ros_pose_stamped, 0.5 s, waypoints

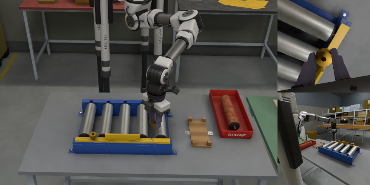R 828 -81 139, 0 0 -100, 91 41 0, 27. Base. Camera 1815 -417 989, -80 22 -56, 25 97 1
pose: {position: {x: 0.8278, y: -0.0813, z: 0.1392}, orientation: {x: -0.544, y: -0.839, z: -0.001, w: 0.001}}
gripper: {position: 0.0270}
base: {forward: 0.0000, left: 0.0000, turn_left: 0.000}

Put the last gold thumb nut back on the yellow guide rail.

pose: {position: {x: 0.8482, y: -0.0975, z: 0.1398}, orientation: {x: -0.516, y: -0.857, z: -0.001, w: -0.001}}
gripper: {position: 0.0003}
base: {forward: -0.0002, left: -0.0003, turn_left: 0.000}
